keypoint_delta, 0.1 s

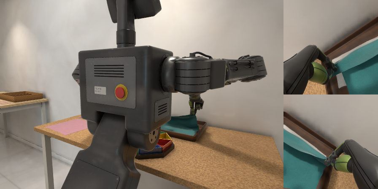R 314 265 1009, -1 99 10, 51 -8 85, 0, tips 13 58 120, 23 44 124, 6 65 123, -10 43 56, -22 42 51. L 151 292 1141, 10 99 3, -53 7 -85, 0, tips 13 -44 120, 22 -42 123, 6 -53 122, -10 -43 56, -22 -41 51. Base. Camera 386, 0 14 99, 100 -1 0

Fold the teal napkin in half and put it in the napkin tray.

R496509490499500497499500497t507521487i494485492m499490496r500500500l500500500 L497505492500499498500499498t506480490i496510495m499510495r500500500l500500500 B500500500
